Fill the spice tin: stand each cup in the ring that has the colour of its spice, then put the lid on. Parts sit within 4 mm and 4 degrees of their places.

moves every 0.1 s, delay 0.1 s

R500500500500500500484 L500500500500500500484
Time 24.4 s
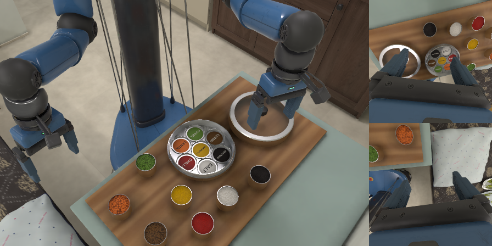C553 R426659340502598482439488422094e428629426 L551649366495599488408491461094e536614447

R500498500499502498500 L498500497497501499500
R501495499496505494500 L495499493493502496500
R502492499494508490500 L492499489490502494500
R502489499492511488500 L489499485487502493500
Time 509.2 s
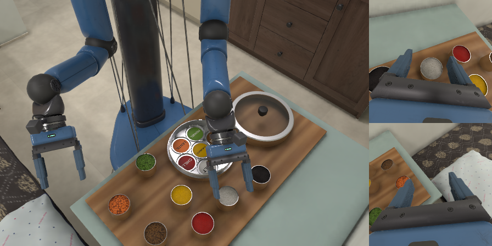C553 R427675336522559422404500472078e431666455 L532689335518557420402500478078e523659462

L500503498
L500502499
hold
hold
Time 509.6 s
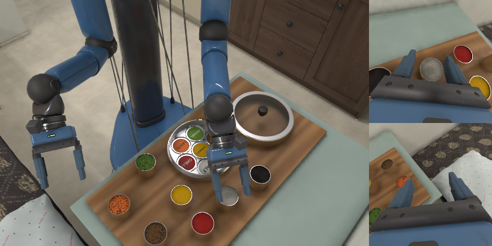C553 R427675336522559422404500472078e431666455 L532691334518558420402500478064e523659461

hold
hold
hold
L500492501
L500484501500500500533
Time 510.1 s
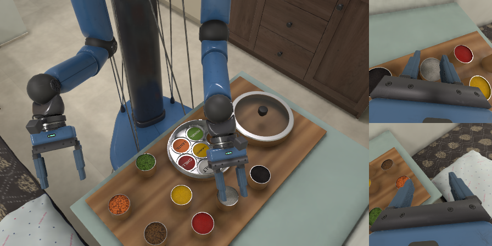C553 R427675336522559422404500472078e431666455 L532691334518558420402500478045e523659461

L499478504
L498478507
L498489508
L499501506
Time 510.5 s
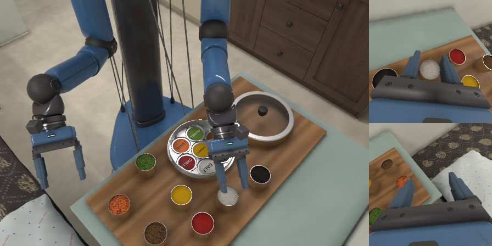C553 R427675336522559422404500472078e431666455 L531682336518557420402500478047e523659462

L500504503
L500502501
hold
hold
hold
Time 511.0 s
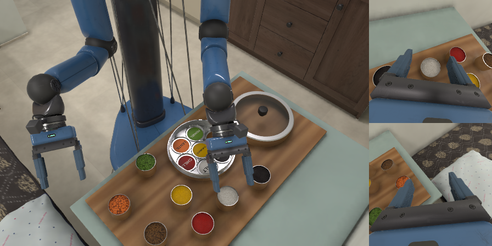C553 R427675336522559422404500472078e431666455 L531683338518558420402500478078e523660464

hold
L500506498
L501513495
L501514494
L501512494
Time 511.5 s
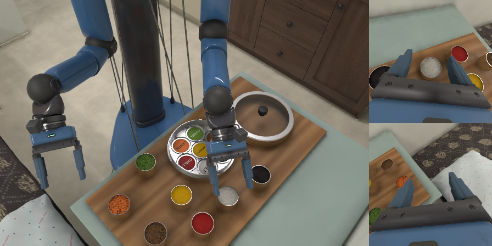C553 R427675336522559422404500472078e431666455 L531687336518558420402500478078e523659463

L501509496
L501506497500500500467
L500503499
L500501500
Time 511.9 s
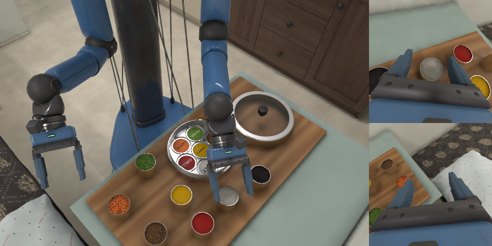C553 R427675336522559422404500472078e431666455 L532690335518558420402500478078e523659461

L500501500
hold
hold
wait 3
L500492500
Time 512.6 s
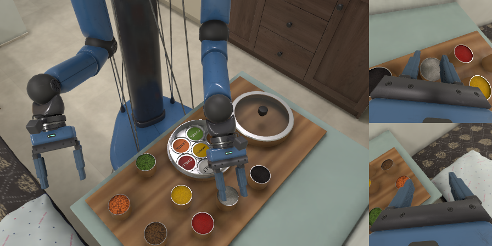C553 R427675336522559422404500472078e431666455 L532691334518558420402500478045e523659461

L499484501500500500533
L499478504
L499478507
L499489508
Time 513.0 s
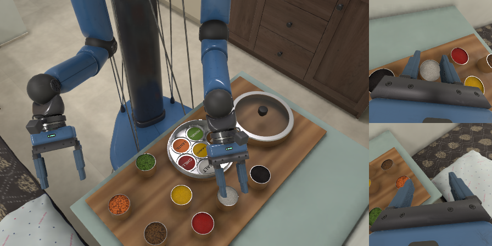C553 R427675336522559422404500472078e431666455 L532686335518558420402500478045e523659462

L499501507
L499504503
hold
hold
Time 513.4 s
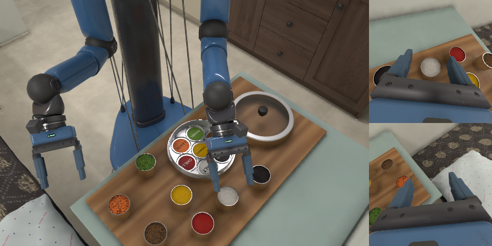C553 R427675336522559422404500472078e431666455 L531683338518558420402500478078e523660464

hold
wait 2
L501506498
L502513495
L502514494
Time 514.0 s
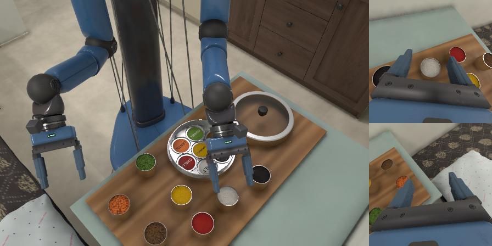C553 R427675336522559422404500472078e431666455 L531684337518558420402500478078e523660464

L501512495
L500509496
L500506497500500500467
L500503499
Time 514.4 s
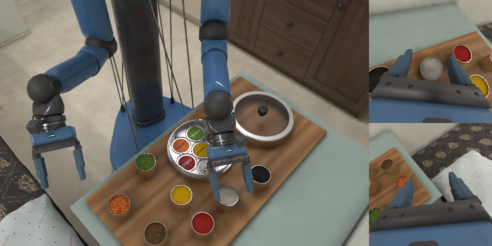C553 R427675336522559422404500472078e431666455 L532690335518558420402500478078e523659462

L500502500
L500501500
hold
hold
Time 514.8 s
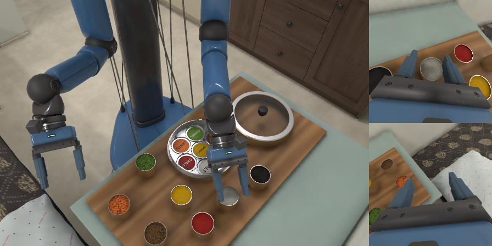C553 R427675336522559422404500472078e431666455 L532691335518558420403500478050e523659461

hold
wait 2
L500492500
L500484501500500500533
L499478504
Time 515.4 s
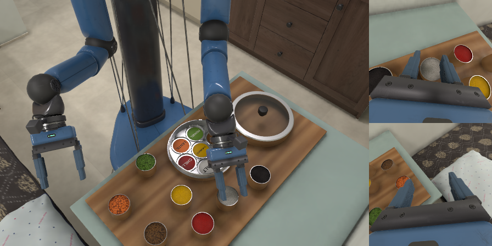C553 R427675336522559422404500472078e431666455 L532690335518558420402500478045e523659461

L499478507
L498489508
L499501506
L500504503
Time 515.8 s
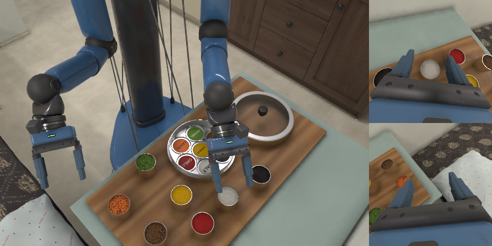C553 R427675336522559422404500472078e431666455 L531682337518558420402500478077e523659463

L500502501
hold
hold
L500506498
